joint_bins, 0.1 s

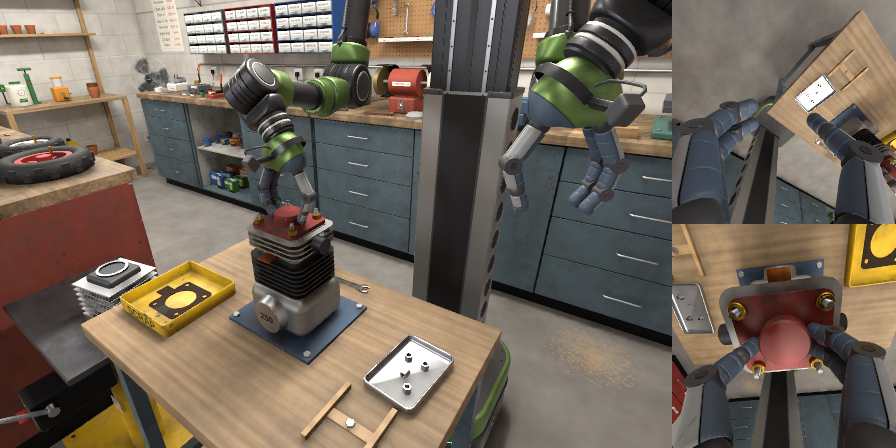R joints -7 13 89 39 -94 103, 549 -98 247, 1 -1 -100, -1 -100 1, 49, tips 0 -33 145, 12 33 147, -12 33 146. L joints 22 16 107 40 -106 121, 539 335 366, 0 0 -100, 59 -81 0, 53, tips 0 35 146, 12 -36 146, -12 -36 147. Torso joints 810. Base. Camera 1027 395 549, -70 -56 -44, -61 79 -4

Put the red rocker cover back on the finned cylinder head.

128 128 128 128 128 128 106 128 127 128 128 129 128 128 129 128 128 128 128 128 128 128 108 128 128 128 128 128 128 128 128 128 128 128 128 128
